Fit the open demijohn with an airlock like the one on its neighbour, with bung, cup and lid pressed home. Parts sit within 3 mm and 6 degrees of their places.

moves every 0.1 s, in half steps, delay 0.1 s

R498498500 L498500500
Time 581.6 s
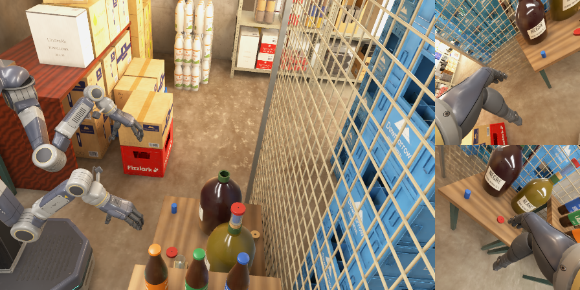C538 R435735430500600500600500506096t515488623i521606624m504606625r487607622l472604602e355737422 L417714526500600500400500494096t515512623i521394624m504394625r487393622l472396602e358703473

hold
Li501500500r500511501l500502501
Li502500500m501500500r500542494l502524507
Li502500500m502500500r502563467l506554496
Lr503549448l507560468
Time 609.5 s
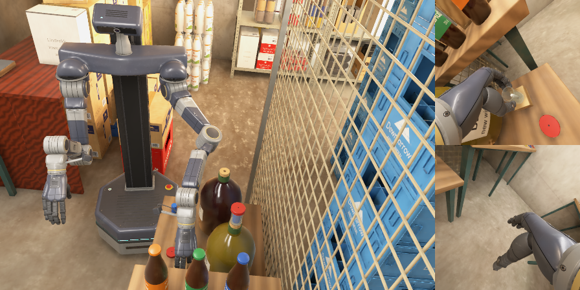C538 R379735441500600500514500401096t515488623i521606624m504606625r487607622l472604602e365738520 L488758408500600500494500600030t515477624i524431625m506432625r490460563l479461558e506695510

L498480502r500500497
L500464502
L500454502t502480495m499511496r500500497l500500498e510476498
L501446504
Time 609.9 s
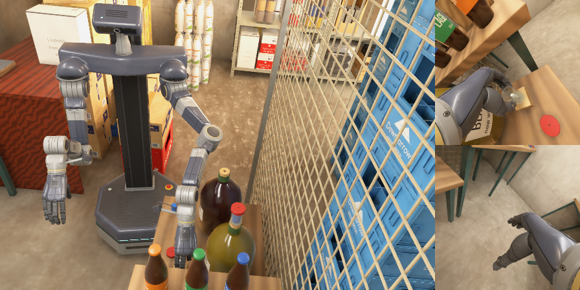C538 R379735441500600500514500401096t515488623i521606624m504606625r487607622l472604602e365738520 L488754408500600500494500600030t516477624i524431625m506432625r490460560l479460555e507694510

L501434508t501479494i498510497l500500498
L504422513t501478494r499499498l500499498
L512414524500498500500e529462515
L518408535r500499499l500499499e536458522
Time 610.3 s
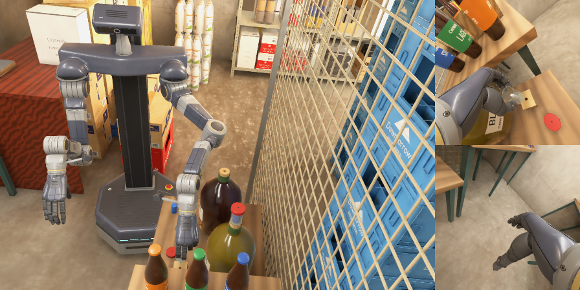C538 R379735441500600500514500401096t515488623i521606624m504606625r487607622l472604602e365738520 L489740410500600500494500600030t516477624i523431625m505433625r490460557l479459552e512687511

L524410543t501477493i499511497m500512495r500498499e537462528
L527414548t502474492i499513497m500513495e539466536
L530418554500498500500t502473492e537468536
L530422558e535468539
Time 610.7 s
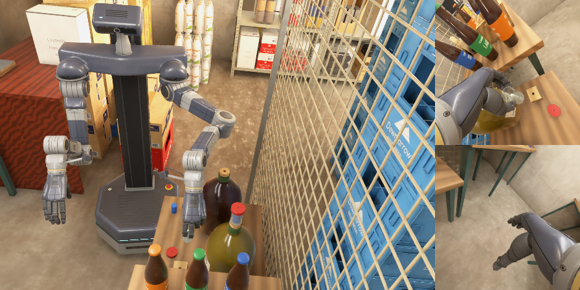C538 R379735441500600500514500401096t515488623i521606624m504606625r487607622l472604602e365738520 L494720418500600500493500600030t516477624i524431625m505433625r490458556l478458551e521679518

L533424559i498513496e534468543
L533424559e530470542
L533426561e528472544
L536430565e527474548
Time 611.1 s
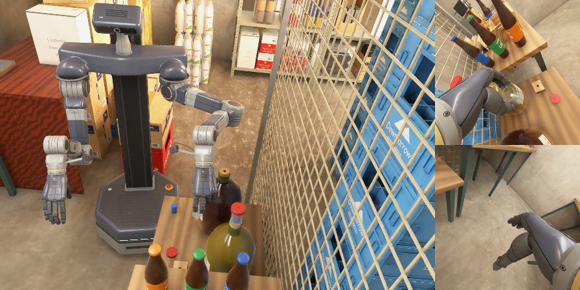C538 R379735441500600500514500401096t515488623i521606624m504606625r487607622l472604602e365738520 L502703431500600499492501600029t516477624i524432625m505433625r490457556l478458551e529672528

Re500498498 L536430565e523472549
L536432565e521476549
L536434567e516474546
L536432567
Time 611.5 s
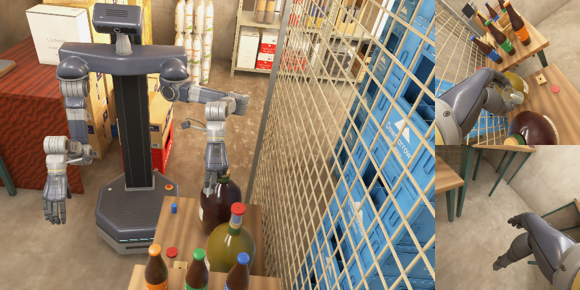C538 R379735441500600500514500401096t515488623i521606624m504606625r487607622l472604602e365737520 L510688445500600499492501600029t516477624i524432625m505433625r490457556l478458551e534666540

L538436568
L538440568500502500500
L536454565
L530468558502502500500e507494541
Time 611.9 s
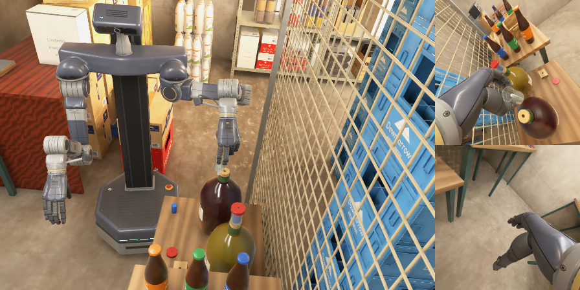C538 R379735441500600500514500401096t515488623i521606624m504606625r487607622l472604602e365738520 L519675460500600499493501600029t516477624i524432625m505433625r490457556l478458551e537662552

L519494537e505502530
L509514519e503510520
L501514508
hold
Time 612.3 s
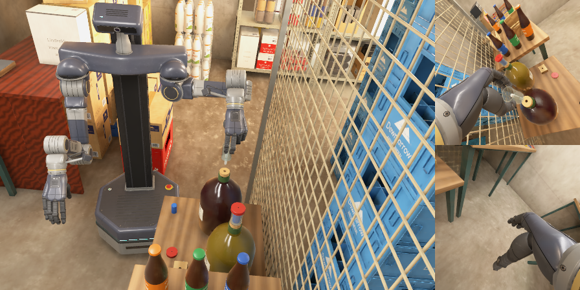C538 R379735441500600500514500401096t515488623i521606624m504606625r487607622l472604602e365737520 L524673469500600500493500600029t515477624i524432625m505433625r490457556l478458551e538662559

Lt501473491
hold
L498498502
hold
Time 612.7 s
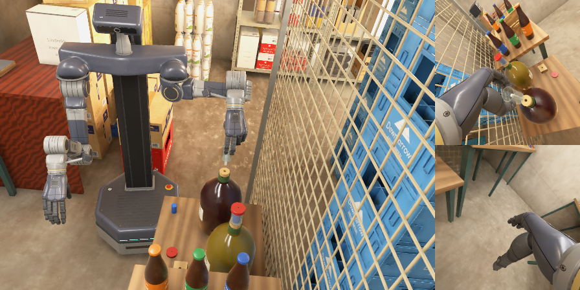C538 R379735441500600500514500401096t515488623i521606624m504606625r487607622l472604602e365738520 L524673469500600500493500600029t515477624i524432625m505433625r490457556l478458551e539663559

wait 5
L496498501
hold
hold
hold
L496510503
L496524503
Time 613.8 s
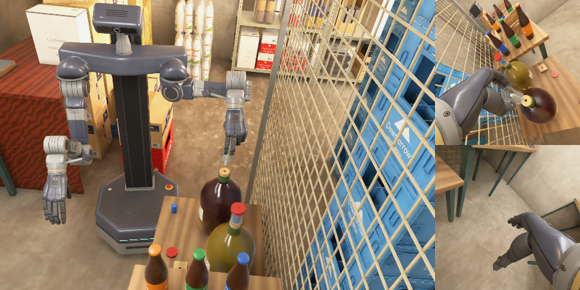C538 R379735441500600500514500401096t515488623i521606624m504606625r487607622l472604602e365738520 L524673469500600500493500600029t515477624i524432625m505433625r490457556l478458551e539663559

L498528502
L500526502
L498520502
L496514503
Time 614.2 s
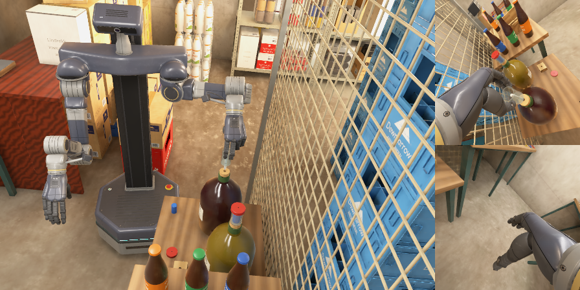C538 R379735441500600500514500401096t515488623i521606624m504606625r487607622l472604602e365738520 L524679469500600500494500600029t515477624i524432625m505433625r490457556l478458551e539667560

L496514503
L498512502
L498506500
Lt503473491i497514496m501513495
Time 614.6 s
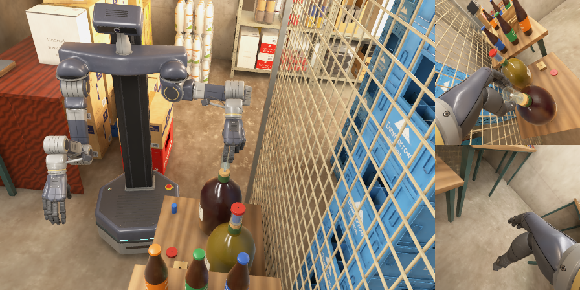C538 R379735441500600500514500401096t515488623i521606624m504606625r487607622l472604602e365738520 L523683469500600500493500600029t515477624i524432625m505433625r490457556l478458551e539669561

hold
hold
hold
L498514502t504460483i498520493m499519492
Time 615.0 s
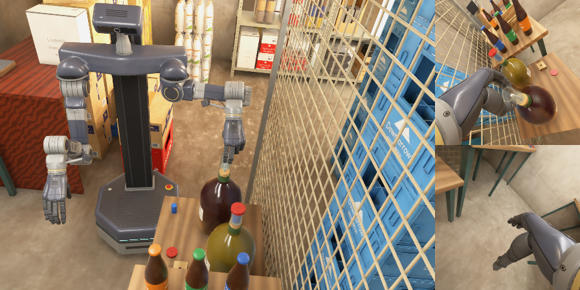C538 R379735441500600500514500401096t515488623i521606624m504606625r487607622l472604602e365738520 L523683469500600500493500600030t515477624i523432625m507433625r490457556l478458551e539669561

L498530502t506453477i497525491m499523490e502514510
Re502500498 L498534502t506452476i497525490m498524489
L497530505m498524489
L497532507500500500500
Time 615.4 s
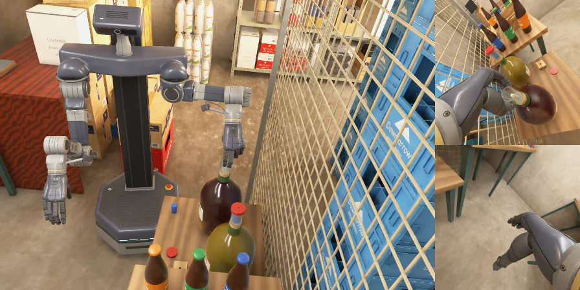C538 R379735441500600500514500401096t515488623i521606624m504606625r487607622l472604602e365738519 L524688469500600500494500600029t515476624i523432625m506433625r490457556l478458551e539672563

L499542504i498525491m501524488
L497542505
hold
hold
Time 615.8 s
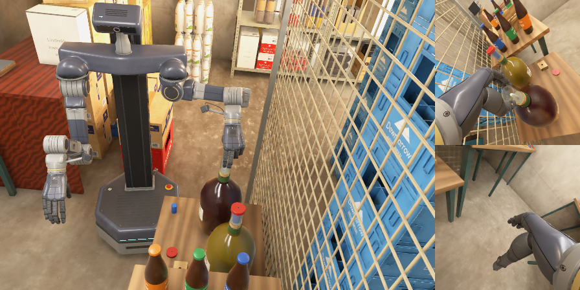C538 R379735441500600500514500401096t515488623i521606624m504606625r487607622l472604602e365737520 L524689469501600497493503600029t516476624i524432625m509432625r490457556l478458551e539673564

hold
hold
L494524503t506458481i496521493m496523491
L496510501t505461484i497519494m496521492
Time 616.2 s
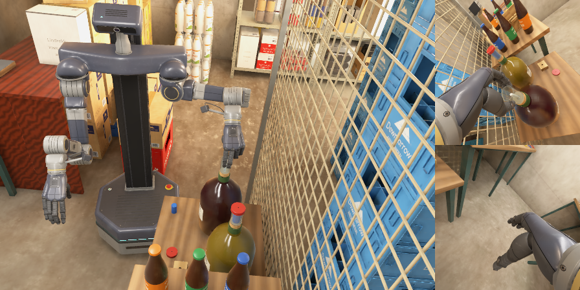C538 R379735441500600500514500401096t515488623i521606624m504606625r487607622l472604602e365738520 L524689469501600497492503600029t514476624i525432625m509432624r490457556l478458551e539674564

L496498501t505464486i497518495m497520493
L498490500t505466487i497517495m499518493
L498490502t505467488i497515496m499517494
L496490503t505467489
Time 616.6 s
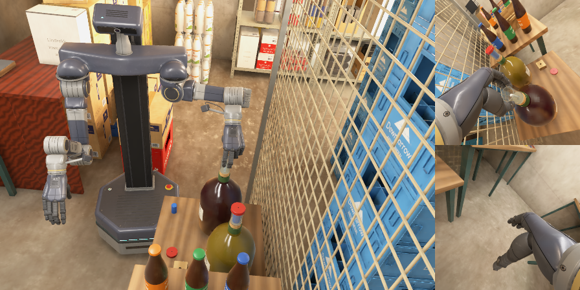C538 R379735441500600500514500401096t515488623i521606624m504606625r487607622l472604602e365738520 L523688469500600500494500600029t513477624i524432625m506432625r490457556l478458551e539672563

Lt505468489i498514496m499516494
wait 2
L498496502t502484496i499507498m500508497
L498498502t500501500i499500500m500501500
Lt500501500i500498500m500499500
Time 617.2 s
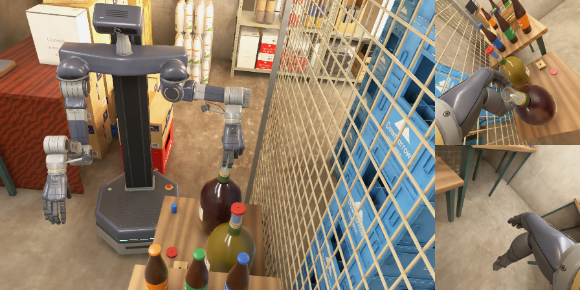C538 R379735441500600500514500401096t515488623i521606624m504606625r487607622l472604602e365738520 L523688469500600500494500600030t513477624i524432625m506432625r490457556l478458551e539672563

Lt500502500i500497500m500497500
Lt500503500i500497500m500496500
L498496502t501507500i500494500m500493500r500501502l500501501
L496482503t502504500i500496500m500496500r500503503l500501504
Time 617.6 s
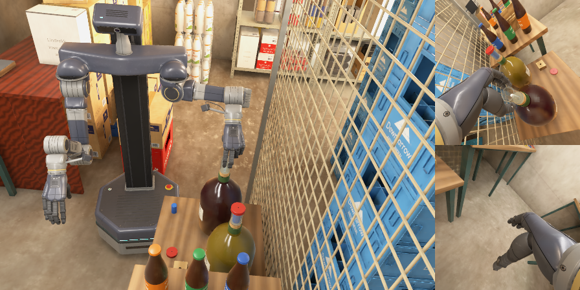C538 R379735441500600500514500401096t515488623i521606624m504606625r487607622l472604602e365738520 L524688469500600500494500600038t513481624i524428625m506428625r490458556l478458551e539672563

L494466501t502499500i499500500m501500500r500502506l500501503
L478456504t501496500i500502500r500501504l501501505
L459460509r500500503l501501504e498468490
L434488516r500500502l501501504e499482496
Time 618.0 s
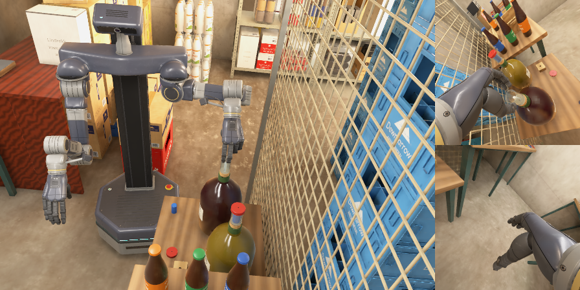C538 R379735441500600500514500401096t515488623i521606624m504606625r487607622l472604602e365738520 L521681470500600500493500600040t515481624i524427625m506426625r490460562l479460556e539669561

L416520521t500499500r500500502l500500502e499500496
L415542523r500500502e499512496
L419556522r500500502l500500501e502522498
Re502496502 L424564519r500500502e499526494
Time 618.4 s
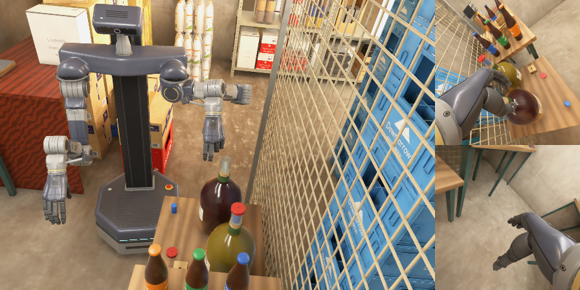C538 R379735441500600500514500401096t515488623i521606624m504606625r487607622l472604602e365738520 L504686474501600500493500600038t515480624i524427625m507427625r490460564l478461559e539667561

Re500498502 L430570518e499528492
L438578519e499534492
L444580518e496538489
L450584517e494542489
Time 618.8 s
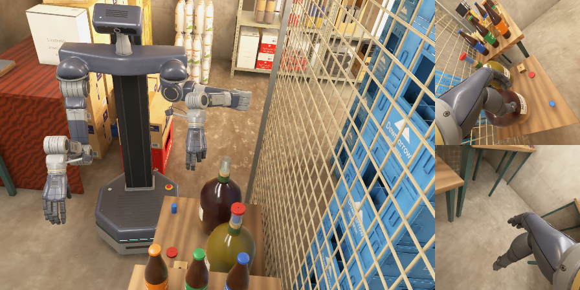C538 R379735441500600500514500401096t515488623i521606624m504606625r487607622l472604602e365738520 L489703477500600500493500600038t515480624i524427625m507427625r490460566l479461560e539674559

L454588516e495544493
L460590513e493550495
L466590512e491550497
L471594509
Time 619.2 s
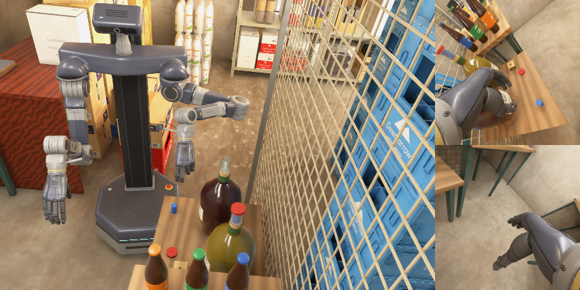C538 R379735441500600500514500401096t515488623i521606624m504606625r487607622l472604602e365738520 L480723480500600500493500600038t515480624i524427625m507427625r490460566l479461560e537684558

L477594508
L483586507
L489576506e486542513
L492560503e491526508
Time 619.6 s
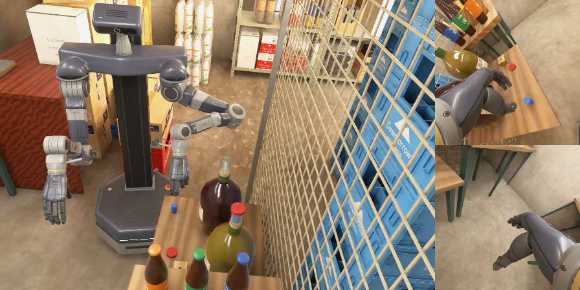C538 R379735441500600500514500401096t515488623i521606624m504606625r487607622l472604602e365738520 L475743482500600500494500600038t515480624i524427625m507427625r490460566l479461560e534696559

L496542503
L498532502
L498528502
L498526502
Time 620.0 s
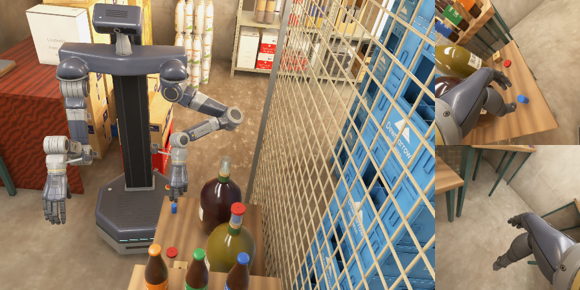C538 R379735441500600500514500401096t515488623i521606624m504606625r487607622l472604602e365738520 L474753482500600500494500600038t515480624i524427625m507427625r490460566l479461560e532701561

L498524500
L500514500
hold
L498498502
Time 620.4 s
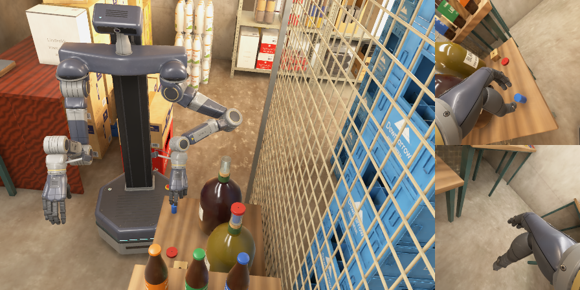C538 R379735441500600500514500401096t515488623i521606624m504606625r487607622l472604602e365738520 L474757482500600500494500600038t515480624i524427625m507427625r490460566l479461560e531704562

hold
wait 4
L502498500
hold
hold
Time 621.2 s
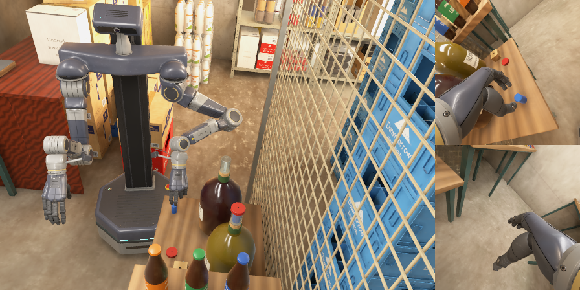C538 R379735441500600500514500401096t515488623i521606624m504606625r487607622l472604602e365738520 L475757482500600500494500600038t515480624i524427625m507427625r490460566l479461560e531704562

L498500502
hold
L498502502
L498514500
L498530500
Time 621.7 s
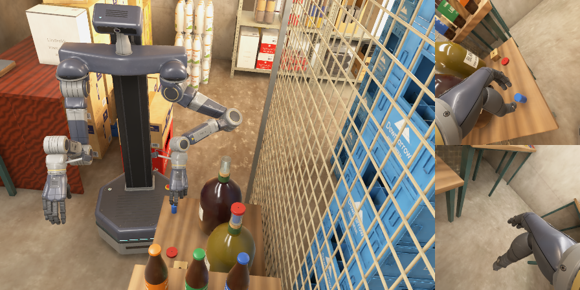C538 R379735441500600500514500401096t515488623i521606624m504606625r487607622l472604602e365738520 L474758482500600500494500600038t515480624i524427625m507427625r490460566l479461560e531704562

L498538502
L500540502t500496500i500504500m500505500
L500532502t500495500i500505500
L498522502t500495500i500505500m500505500
